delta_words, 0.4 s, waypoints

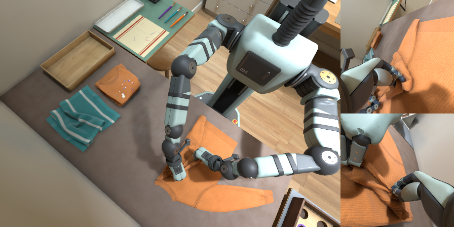R 92 809 30, -2 100 0, 41 1 -91, 0, tips 13 42 101, 18 48 106, 4 44 104, -11 41 102. L 196 806 103, -6 100 -4, 68 1 -74, 0, tips 10 -56 94, 17 -33 100, 2 -39 102, -10 -39 102. Base. Camera 1616, 6 93 37, 100 -7 0

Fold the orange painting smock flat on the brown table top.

R left 2 down 2 tipaway 0t506531477i498475486m500492496r500500500 L left 1 down 2 away 1 tipaway 0t508485487i499513492m502507496r500500500 B500500500
